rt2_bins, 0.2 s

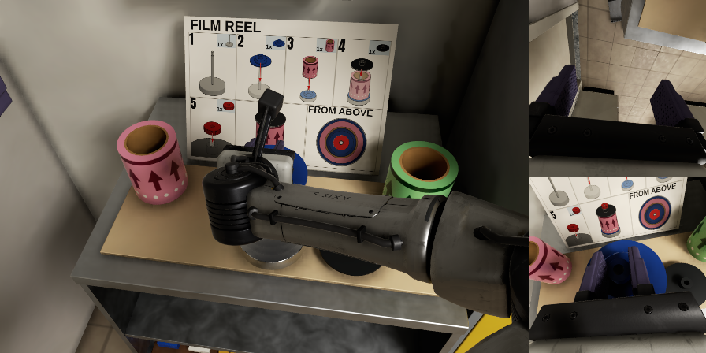R 592 -223 1142, 89 -3 -45, -3 -100 0, 27. L 536 172 1257, 0 0 -100, 0 -100 0, 94. Base. Camera 148 -312 1607, 64 14 -75, 15 -99 -5

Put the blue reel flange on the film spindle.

0 128 128 124 128 128 128 255 128 128 128 128 128 128 0 128 128 128
